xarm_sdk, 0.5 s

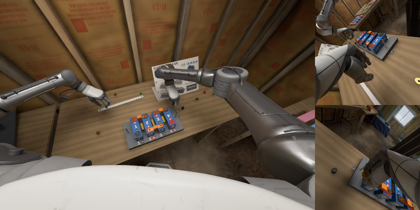R 587 -64 143, 0 0 -100, -89 -45 0, 17, tips 16 34 134, 25 68 135, 6 66 135, -11 47 60. L 485 401 193, 0 0 -100, -3 100 0, 28, tips 15 -28 135, 26 -73 135, 6 -72 135, -11 -43 71. Base. Head 5 55. Camera 128 10 761, 57 5 -82, 9 -100 0
right.set_servo_cartesian([587.3, -64.2, 142.8, -179.8, -0.1, -63.2])
right.set_gripper_position(141)
right.move_thumb(15.8, 33.6, 133.8)
right.move_index(25.4, 68.0, 135.3)
right.move_middle(6.4, 65.9, 134.7)
right.move_ring(-10.8, 47.0, 60.2)
left.set_servo_cartesian([485.1, 401.1, 192.8, -179.9, -0.2, -178.3])
left.set_gripper_position(232)
left.move_thumb(14.8, -28.2, 134.7)
left.move_index(25.5, -73.1, 135.3)
left.move_middle(6.4, -72.3, 134.8)
left.move_ring(-10.7, -43.4, 71.1)
base.move(0.0, 0.0, 0.0)
head.move(5.3, 55.1)

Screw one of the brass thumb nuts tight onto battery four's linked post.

right.set_servo_cartesian([565.8, -33.2, 158.2, -179.9, -0.1, -41.3])
right.set_gripper_position(20)
right.move_thumb(13.8, 43.6, 130.8)
right.move_index(24.3, 61.5, 133.5)
right.move_middle(6.5, 62.5, 133.4)
right.move_ring(-10.8, 46.3, 60.5)
left.set_servo_cartesian([485.2, 401.1, 193.0, -179.9, -0.1, -178.3])
left.set_gripper_position(236)
left.move_thumb(15.0, -28.2, 134.2)
left.move_middle(6.3, -72.3, 134.8)
left.move_ring(-10.7, -43.4, 70.8)
head.move(5.4, 55.1)
